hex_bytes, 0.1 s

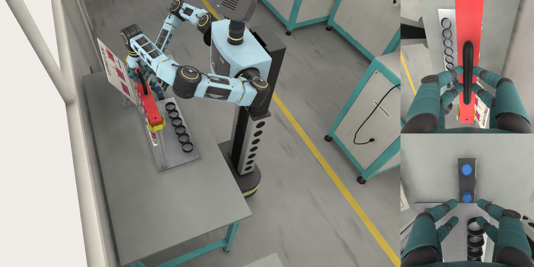R -249 1244 1241, 1 100 0, 93 -1 36, 34, tips 19 -25 131, 19 25 131, -19 25 131, -19 -25 131. L -265 878 949, 0 100 1, -93 1 -37, 11, tips 18 15 129, 19 -13 130, -19 -13 130, -19 14 130. Base. Camera 2079, 0 81 59, 100 0 0

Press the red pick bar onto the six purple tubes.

7FF7FF80D800800800B2B800800800800800800800800800800800800802801805800800800FFF800800800800800800800800800800800800800800800
